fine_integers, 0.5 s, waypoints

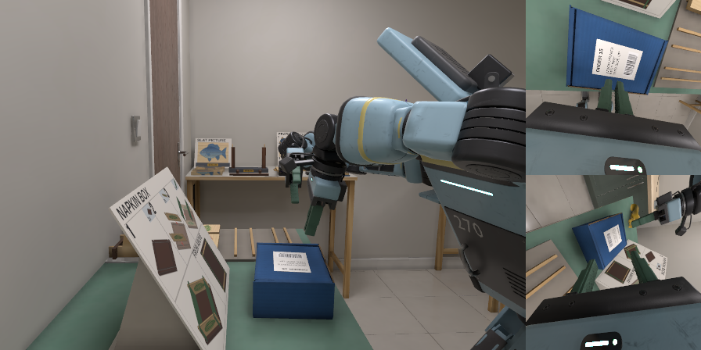R 493 -234 195, 13 86 -50, 7 49 87, 60. L 514 -2 159, 16 -23 -96, -16 -97 20, 8. Base. Camera 723 748 387, -14 -98 -15, -99 14 1
49338,-23422,19467,1967,26417,15332,5995,51367,-211,15869,29059,-2087,2666,751,0,0,0

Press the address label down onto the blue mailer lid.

49308,-23434,19463,1972,26423,15323,5995,47319,9582,19426,30252,-2252,4737,7951,-1,-17,-1
